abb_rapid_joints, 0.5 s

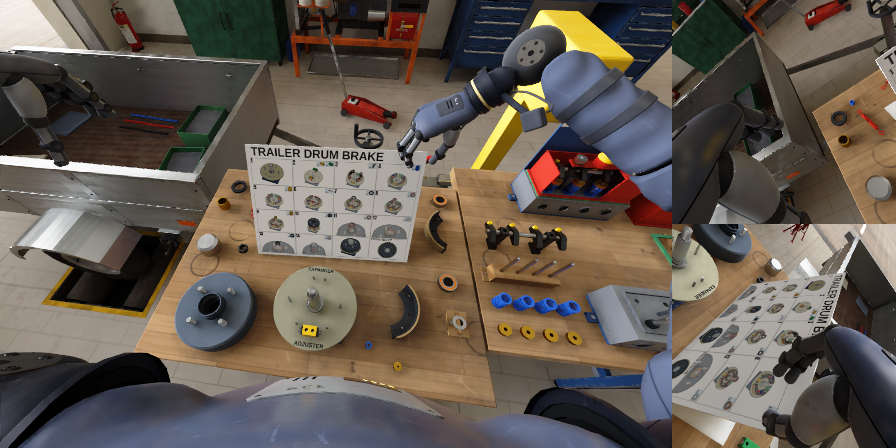R joints 80 45 -69 92 109 -76 -53, 538 -146 1141, 11 1 -99, -9 100 0, 34, tips 14 22 124, 23 71 125, 7 72 125, -10 40 66, -22 39 60. L joints 18 82 18 118 82 -93 25, 429 424 1256, 0 0 -100, -100 0 0, 96, tips 15 12 123, 21 -106 124, 4 -106 125, -13 -107 122, -28 -104 102. Torso joints 802. Base. Head 4 56. Camera 121 5 1501, 56 4 -83, 7 -100 0
T_ROB_R: MoveAbsJ [80.0,45.4,-69.5,91.7,108.5,-75.8,-53.3], vmax, fine, tool0;
T_ROB_R: g_MoveTo 33.9;
T_ROB_R: Set_thumb [14.3,22.3,124.2];
T_ROB_R: Set_index [23.4,70.7,125.0];
T_ROB_R: Set_middle [6.7,71.7,125.0];
T_ROB_R: Set_ring [-9.8,40.2,66.0];
T_ROB_R: Set_little [-21.5,39.0,59.9];
T_ROB_L: MoveAbsJ [18.2,81.5,17.8,118.0,82.3,-92.7,25.1], vmax, fine, tool0;
T_ROB_L: g_MoveTo 96.0;
T_ROB_L: Set_thumb [15.0,12.0,123.1];
T_ROB_L: Set_index [21.1,-105.7,124.2];
T_ROB_L: Set_middle [4.0,-106.2,125.3];
T_ROB_L: Set_ring [-12.6,-106.9,121.5];
T_ROB_L: Set_little [-28.2,-104.4,102.2];
Set_torso [801.7];
Set_base [0.0,0.0,0.0];
Set_head [4.1,56.1];

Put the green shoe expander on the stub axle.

T_ROB_R: MoveAbsJ [86.3,33.2,-69.9,66.9,104.9,-75.6,-61.9], vmax, fine, tool0;
T_ROB_R: Set_thumb [14.5,22.2,124.1];
T_ROB_R: Set_index [23.4,70.8,125.0];
T_ROB_R: Set_middle [6.7,71.8,125.0];
T_ROB_R: Set_ring [-9.8,40.9,65.9];
T_ROB_R: Set_little [-21.1,38.9,59.4];
T_ROB_L: MoveAbsJ [18.5,82.0,17.3,117.8,82.7,-92.3,25.2], vmax, fine, tool0;
Set_torso [800.4];
Set_base [-0.1,0.0,0.0];
